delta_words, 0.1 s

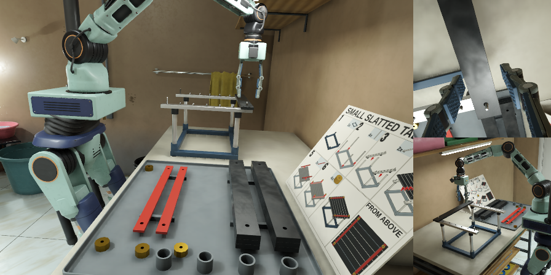R 169 101 1005, 1 100 0, 100 -1 -5, 58. Base. Camera 362, 1 28 96, 100 -5 0

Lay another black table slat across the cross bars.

R right 2 up 1 near 55 tipaway 0 B500500500
